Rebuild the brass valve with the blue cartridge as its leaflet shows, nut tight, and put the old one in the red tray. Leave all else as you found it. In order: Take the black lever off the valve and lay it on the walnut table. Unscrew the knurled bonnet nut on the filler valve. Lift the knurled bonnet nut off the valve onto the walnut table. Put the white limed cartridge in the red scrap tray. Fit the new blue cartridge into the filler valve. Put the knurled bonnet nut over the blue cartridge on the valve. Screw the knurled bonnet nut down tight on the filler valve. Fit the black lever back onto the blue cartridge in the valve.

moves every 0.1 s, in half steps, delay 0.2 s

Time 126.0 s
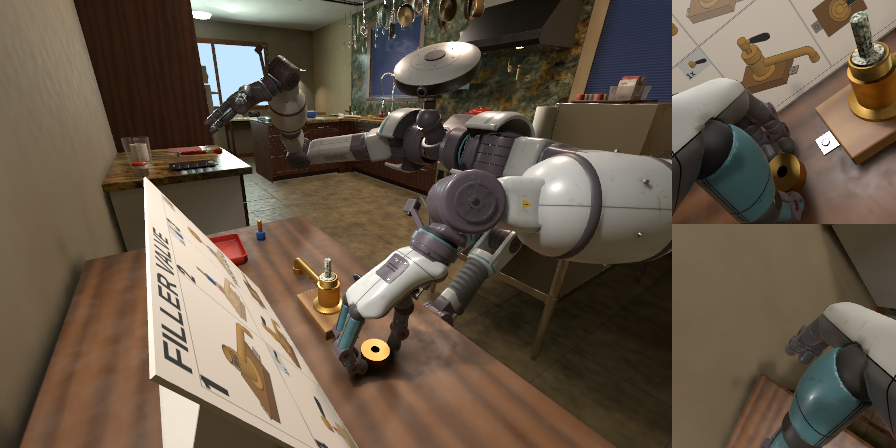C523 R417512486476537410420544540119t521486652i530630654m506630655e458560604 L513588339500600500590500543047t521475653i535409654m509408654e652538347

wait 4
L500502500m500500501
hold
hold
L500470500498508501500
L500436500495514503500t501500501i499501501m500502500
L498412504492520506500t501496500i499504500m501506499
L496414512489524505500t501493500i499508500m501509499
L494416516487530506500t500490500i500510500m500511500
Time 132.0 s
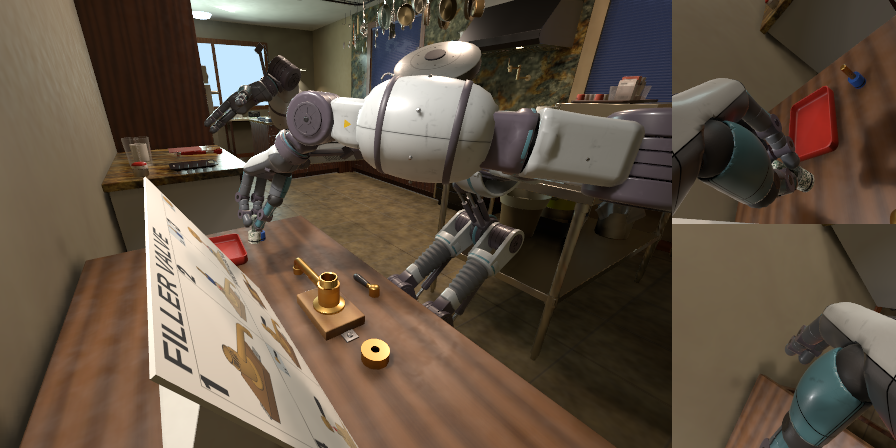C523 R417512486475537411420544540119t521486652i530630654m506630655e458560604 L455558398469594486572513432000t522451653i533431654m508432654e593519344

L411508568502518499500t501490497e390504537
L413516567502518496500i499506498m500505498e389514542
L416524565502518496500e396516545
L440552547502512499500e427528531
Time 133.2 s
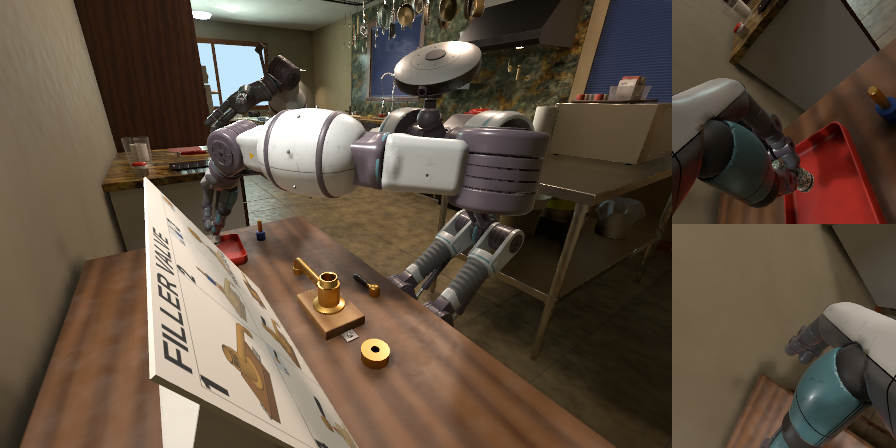C523 R418512486476537410420544540119t521486652i530630654m506630655e458560604 L424572422471596495557513419000t522451653i534431655m509432654e555525357

L502500499
hold
hold
hold
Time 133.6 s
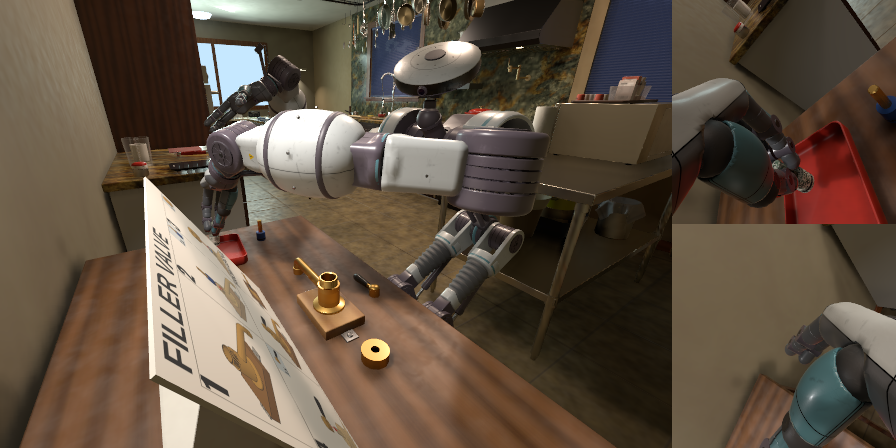C523 R418512486476537410420544540119t521486652i530630654m506630655e458560604 L424572422471596495557513419000t522452653i534431655m509432654e555525357

L500516500
L500530500
L500540500
L499536498t500493498
L500524500t500498499i500500499m500499499
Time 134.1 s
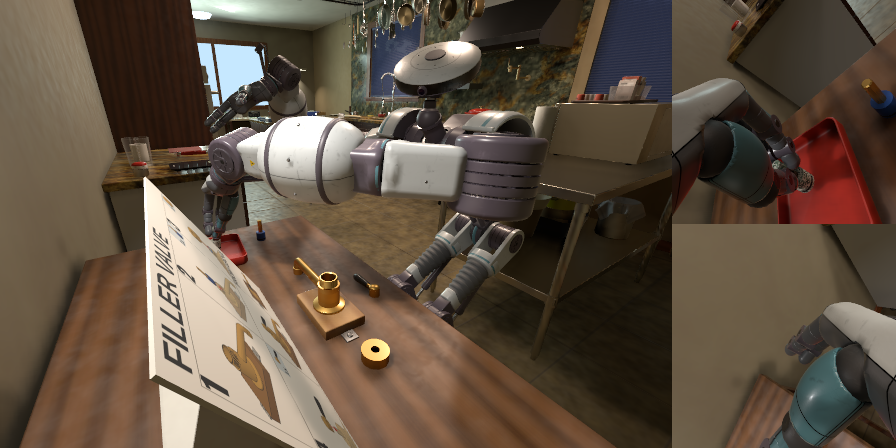C523 R418512486476537410420544540119t521486652i530630654m506630655e458560604 L424576422471596495557513419000t522452653i534431655m509432654e555527357

L500510500t500506500i500494500m500493500
Lt500511500i501489500m500489500
L500502500t500512500i500490500m500489501
hold
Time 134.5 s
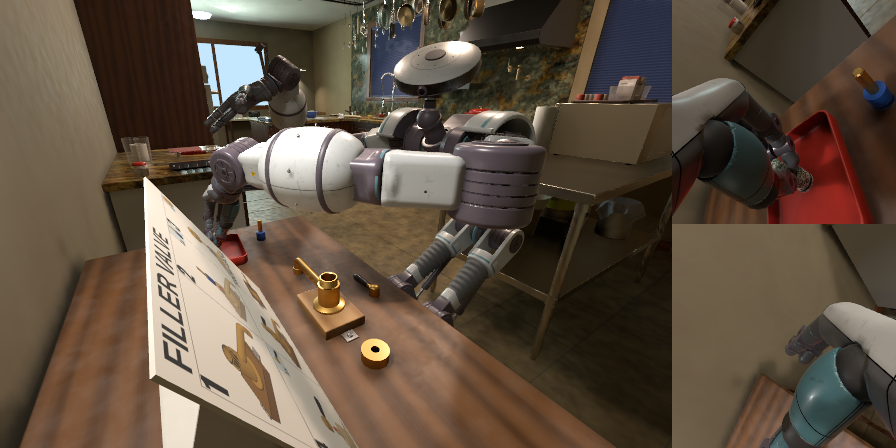C523 R418512486476537410420544540119t521486652i530630654m506630655e458560604 L424580422471596495557513419005t522454653i534428655m509429654e555530356

Lm500498500
Lt500501500
hold
Li500501500
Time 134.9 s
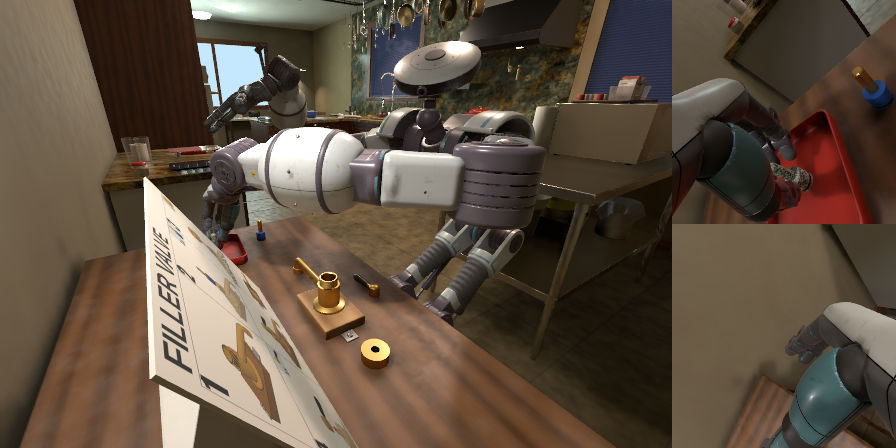C523 R418512486476537410420544540119t521486652i530630654m506630655e458560604 L424580422471596495557513419024t521464653i534420655m509420654e555530356

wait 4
L501498502
Le498492501
hold
hold
hold
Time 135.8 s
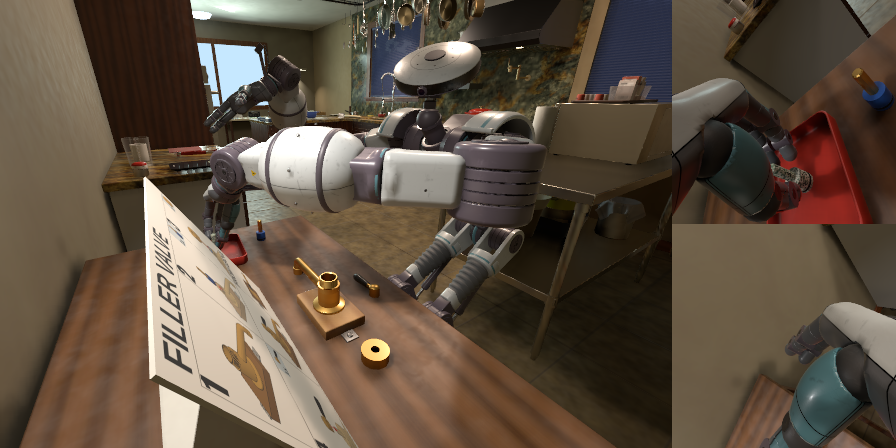C523 R417512486476537411420544540119t521486652i530630654m506630655e458560604 L424580422471596495557513419023t521464653i534421655m509420654e555529356

L500470500t500502500i500497500m500498500
L500436500e501468504
L502406503m500498500e502452506
L506404508500498500500
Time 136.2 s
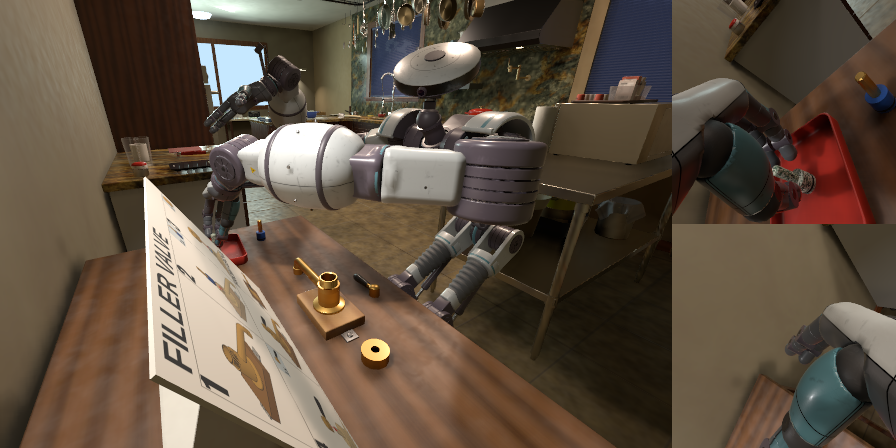C523 R417512486476537411420544540119t521486652i530630654m506630655e458560604 L424576422471596495557513419025t521465653i534419655m509419654e555528356

L514432514502488503500
L518462517507478510500
L525486519512470514500
L527492523513468516500e547470484
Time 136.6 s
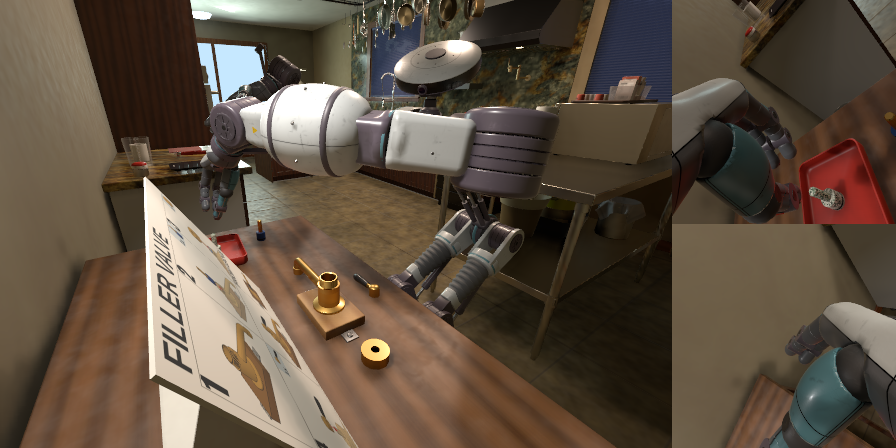C523 R417512487476537410420544540119t521486652i530630654m506630655e458559605 L426560424470595494561515422028t521466653i534418655m509418654e556519357

L529496529512468518500e544464487
L530498531511468517500e540474488
L531500532513466516500
L530500531513466513500
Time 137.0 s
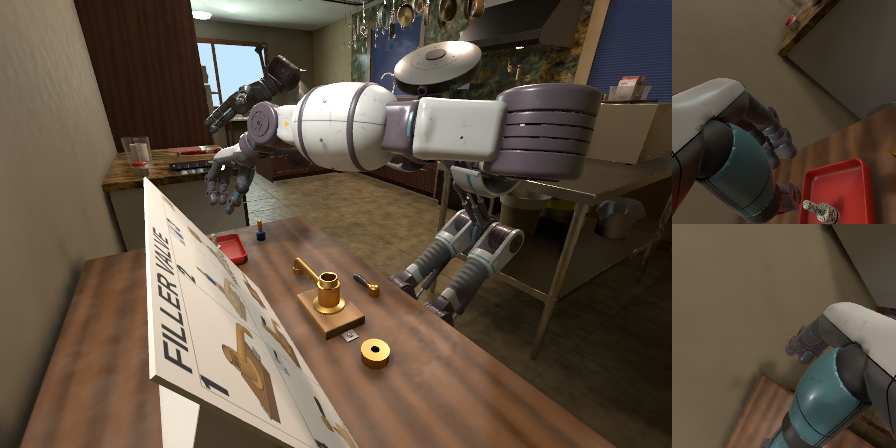C523 R418512486476537410420544540119t521486652i530630654m506630655e458560604 L431558429460592494574528439028t521466653i534418655m509418654e565513354

L525498527512470499500
L518496524510472486500
L514494524509472477500
L517498525510472475500e469460525
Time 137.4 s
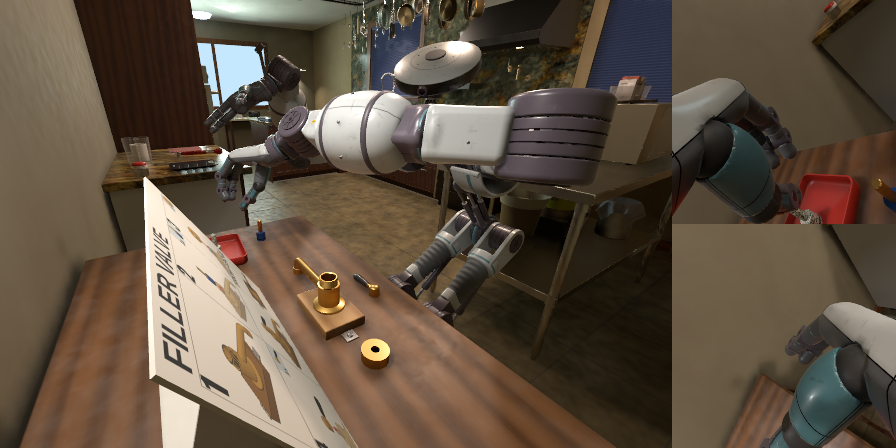C523 R418512486476537410420544540119t521486652i530630654m506630655e458560604 L436558435458591493584535459028t521466653i534418655m509418654e569514352

L517496522510472472500e471460524
L516496521510472472500e469464525
L513498520510472475500
L512502518510474475500
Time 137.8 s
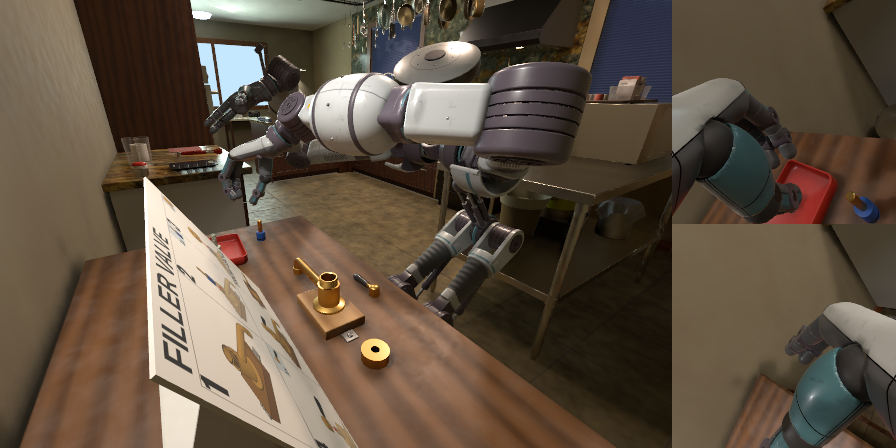C523 R417512487476537410420544540119t521486652i530630654m506630655e458560604 L440557440477597494595521479028t521466653i534418655m509418654e563508356

L511504517510474475500
L510510515508476476500
L510536515504484485500e477496515
L509556511e486512504
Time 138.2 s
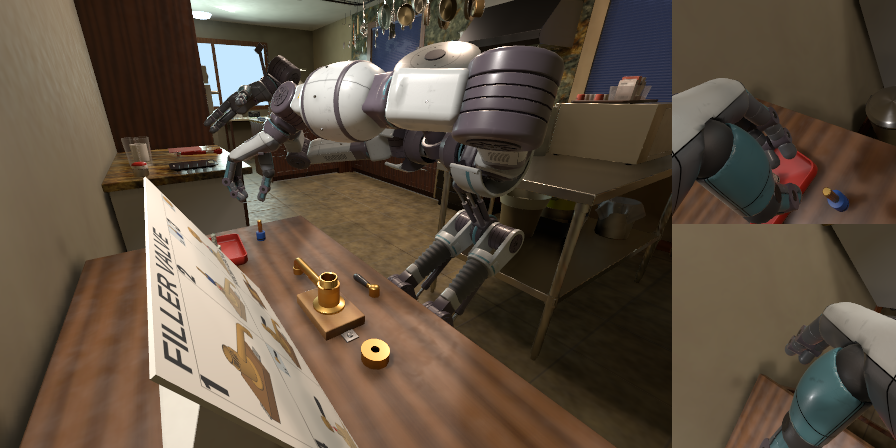C523 R417512486476537411420544540119t521486652i530630654m506630655e458560604 L444558443495600499600505499028t521466653i534418655m509418654e557503361

L508548504
hold
L500500500
hold
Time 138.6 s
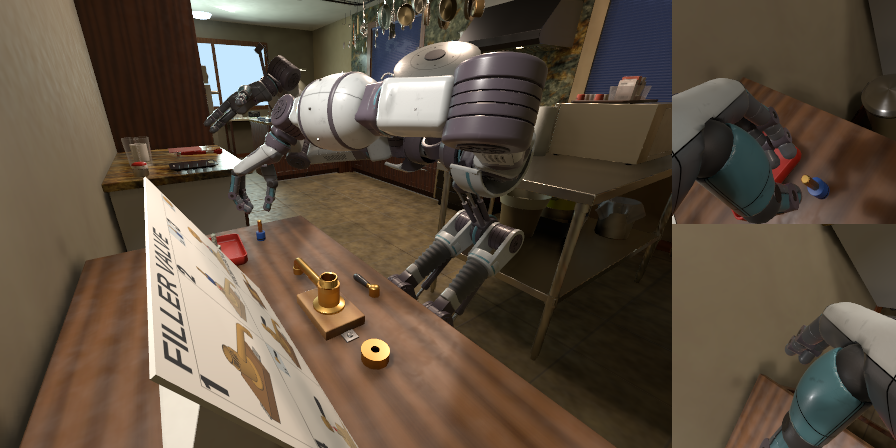C523 R417512486476537411420544540119t521486652i530630654m506630655e458560604 L445567445500600500600500504028t521466653i534418655m509418654e553505363

hold
hold
L499516506
L499532513t500499500i500502500m500502500
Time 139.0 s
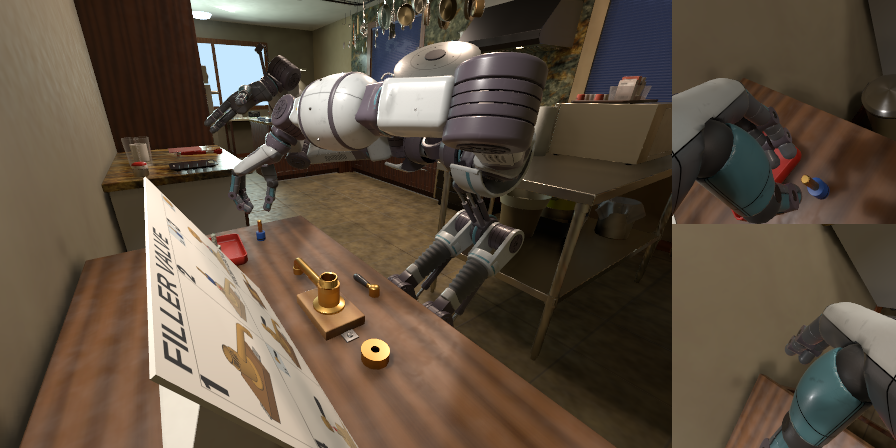C523 R417512487476537410420544540119t521486652i530630654m506630655e458560604 L445567445500600500600500503028t521466653i534418655m509418654e553505363

L499544513t500495500i500505500m500505500
L500544507
L501544502t500496500i500504500m500504500e493516500
L500540500m500501500e496514498
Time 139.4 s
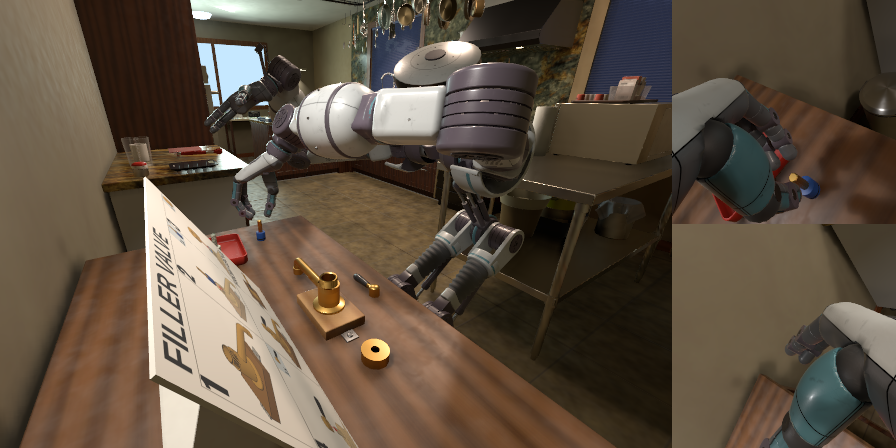C523 R417512487476537411420544540119t521486652i530630654m506630655e458560604 L445573447500600500600500503022t521464653i534421655m509421654e551507363

L500526500t500495499i499503499m500503499
Lt500499500i500501500m500501500
Lt500498500i500502500m500501500
Lt500502501i500500501
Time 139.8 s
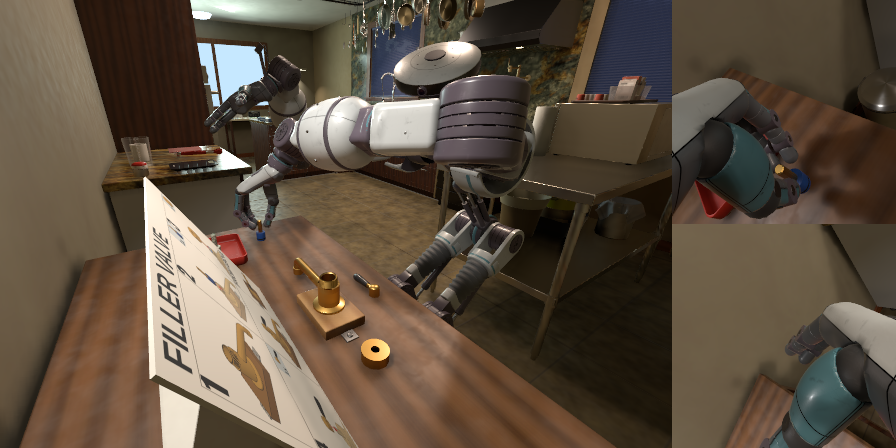C523 R417512486476537411420544540119t521486652i530630654m506630655e458560604 L445580447500600500600500503015t522459653i534424654m509424654e550511363

Lt500498500i500503500m500504500
Lt500496500i500505500
Lt500495500i500506500m500505500
Lt500496500i500505500m500505500
Lt500496500i500506500m500505500
Lt500496500i500505500m500505500
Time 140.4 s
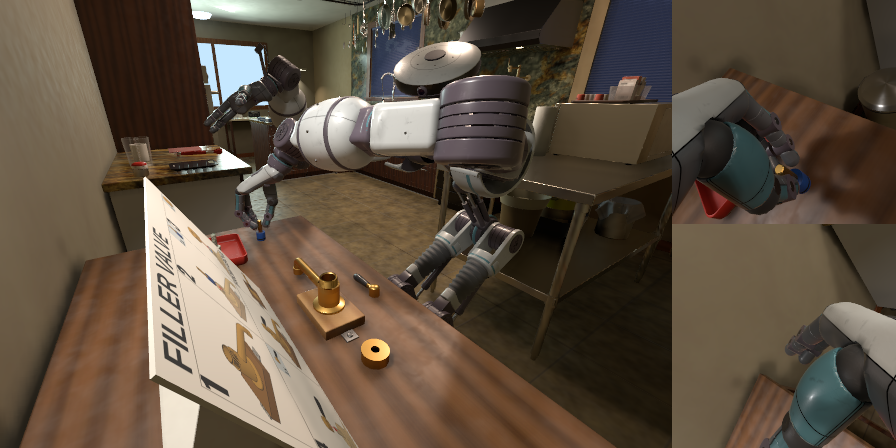C523 R417512486476537410420544540119t521486652i530630654m506630655e458560604 L445580447500600500600500503007t522456653i534429655m509428654e550511363

Lt500498499i500501499m500500499
Lt500495498i499501499m500501499
Lt501491496i499502498m500503497
Lt501493498
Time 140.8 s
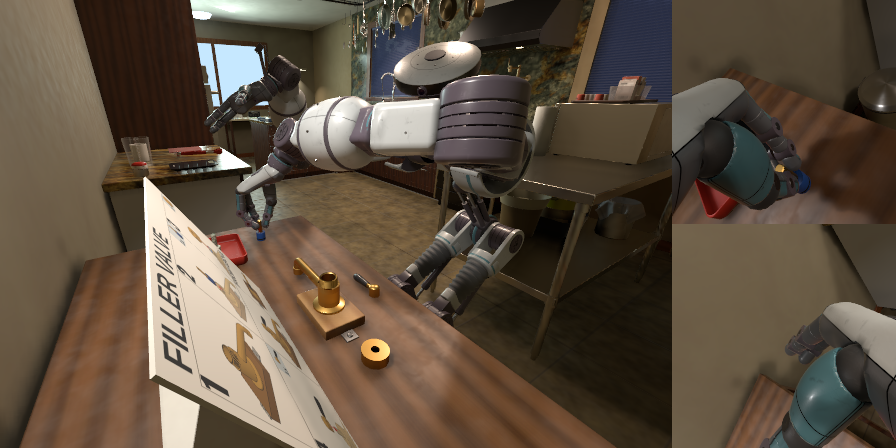C523 R418512486476537410420544540119t521486652i530630654m506630655e458560604 L445579447500600500600500503002t522455654i534434655m509432655e550511363

Lt500495499m500504499
hold
hold
Lm499503498
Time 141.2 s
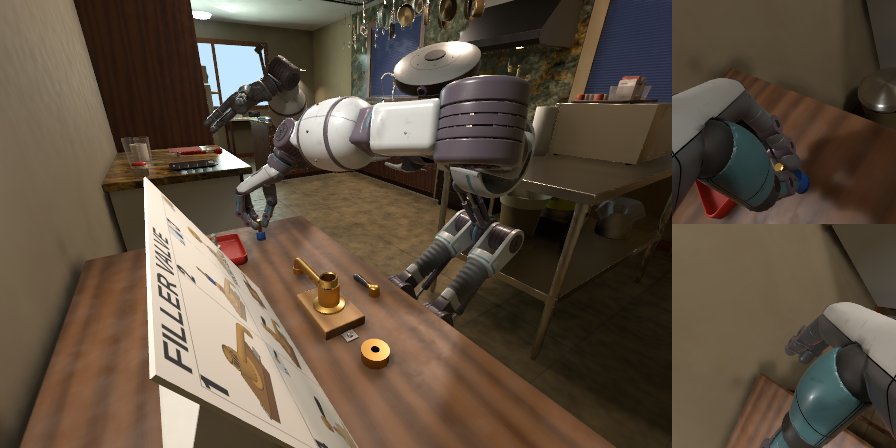C523 R417512486476537410420544540119t521486652i530630654m506630655e458560604 L445580447500600500600500503001t522453653i534433654m509431654e550511363

L500498500
L500486500
L500468500
L500438500e508470504
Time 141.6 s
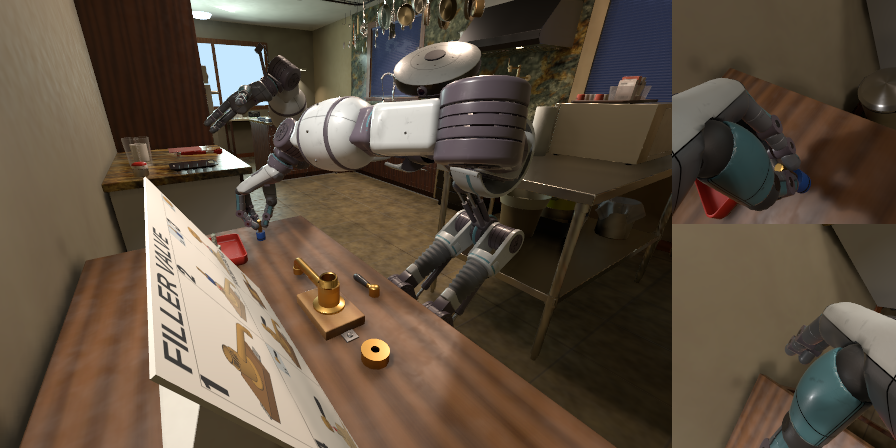C523 R417512486476537410420544540119t521486652i530630654m506630655e458560604 L445580447500600500600500503000t522453653i534433654m509431654e550511363

L503414498e515458504
L513406480e533456495
L526418456e552470480
L540444430502500499500e572488464
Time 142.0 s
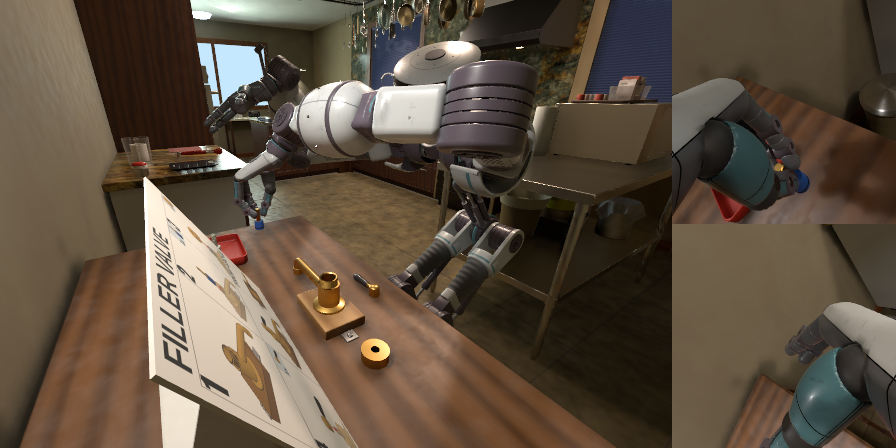C523 R417512486476537410420544540119t521486652i530630654m506630655e458560604 L445568447499600500600501503000t522453653i534434654m509431654e552505363

L552472413i500502500e587504454
L557490405t500494498m500504499e593516453
L556496408t500495499m500503499e593524455
L556498408t500494498i499502499m500504498e593526460
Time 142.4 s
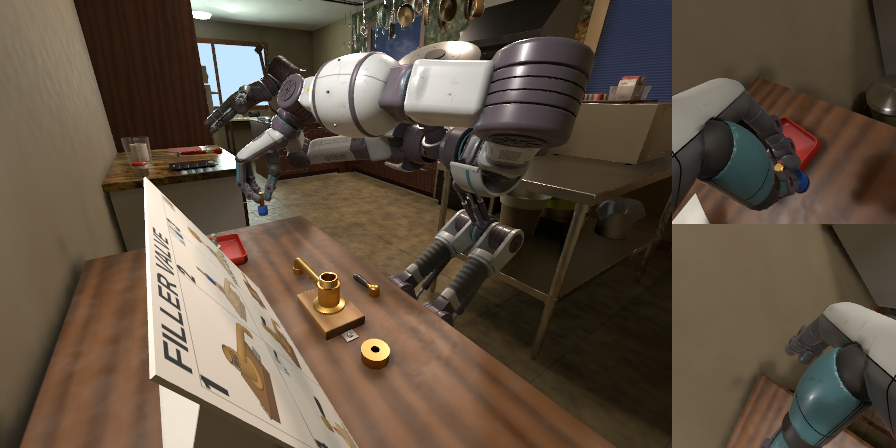C523 R417512487476537410420544540119t521486652i530630654m506630655e458560605 L453556435500600500600500503000t522453653i534433654m509431654e566502357

L557498409t500494498e594526464
L556496408t500492498i499503499m500505498e596528468
L556498408e595528473
L556496408e594526479
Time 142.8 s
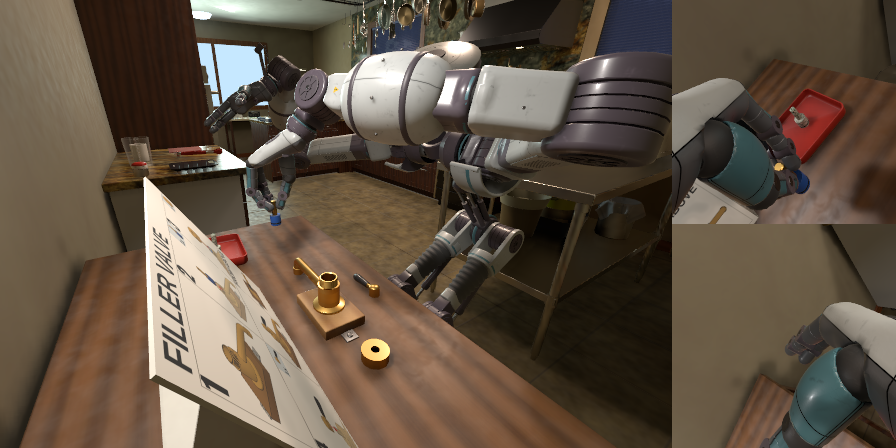C523 R417512486476537410420544540119t521486652i530630654m506630655e458560604 L464556416499600500600501503000t522453653i534434654m509431654e585507349

L556496408e590526484
L556496408e589530486
L558498406e587532490
L558498406e580532495
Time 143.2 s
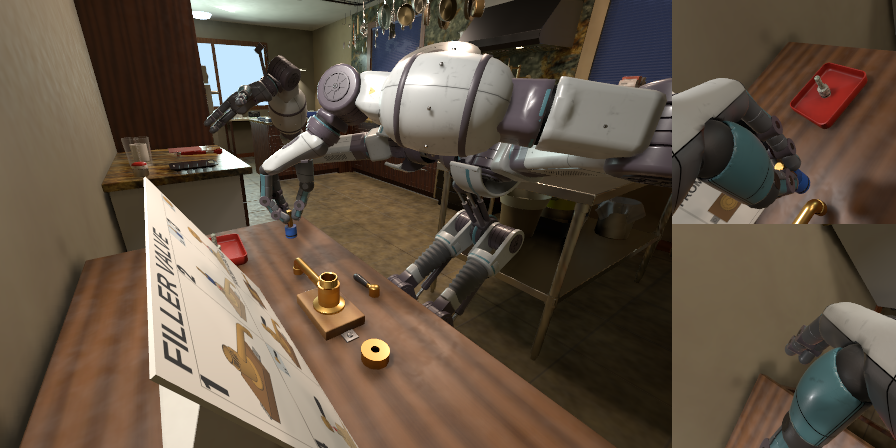C523 R417512486476537410420544540119t521486652i530630654m506630655e458560604 L476555397499600500600501503000t522452653i534434654m509431655e605513344

L556498408e580530497
L553500410e571538499
L550502416e560538501
L533514445e539530501
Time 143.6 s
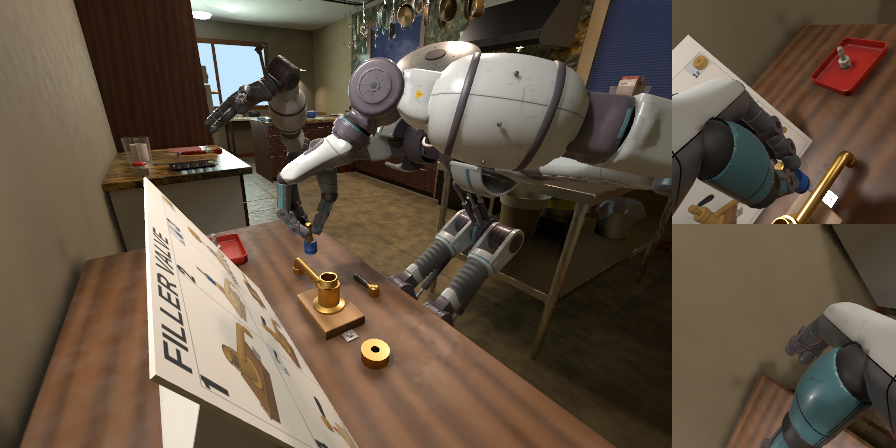C523 R418512486476537410420544540119t521486652i530630654m506630655e458560604 L488555378499600500600501504000t522452653i534434654m509431655e622520343

L513520477
L501516497
L498506501
hold
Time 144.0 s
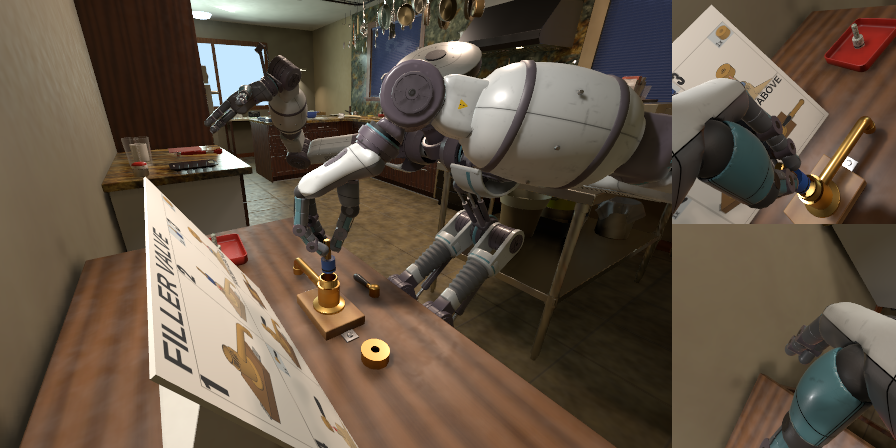C523 R418512486476537411420544540119t521486652i530630654m506630655e458560604 L495557366500600500600500504000t522452653i534434654m509431655e631526343

hold
L500502500
L498508501t499493497m499506497
L498514501
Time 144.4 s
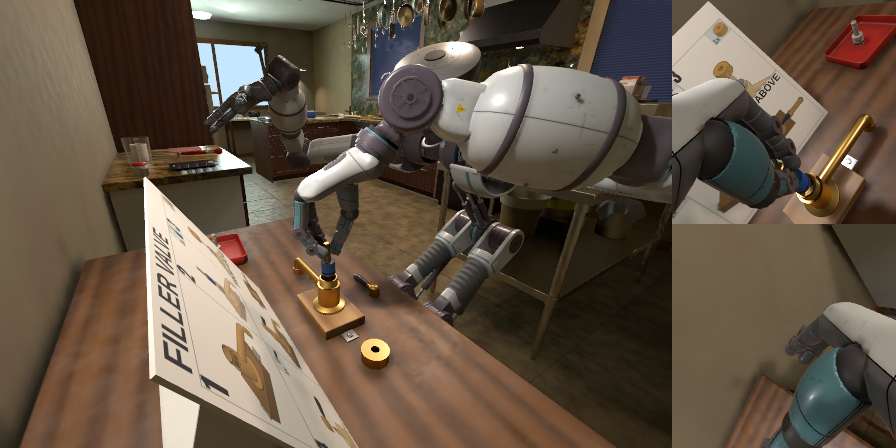C523 R418512486476537410420544540119t521486652i530630654m506630655e458560604 L495558366500600499600500504000t522452653i534434654m509431655e631526343

L501518502
L501522502t501492497i499504498m500504498
L501526502
L500528500
